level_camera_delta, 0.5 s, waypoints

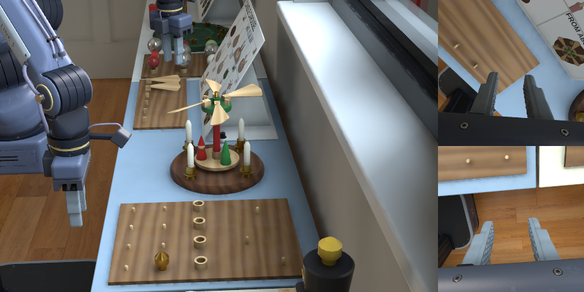R -248 608 978, 0 100 0, 5 0 -100, 40. L -125 569 1674, 2 100 1, 75 -1 -66, 30. Base. Camera 743, 0 44 90, 100 1 0

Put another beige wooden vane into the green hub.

R500500500 L438572639500563502500 B500500500
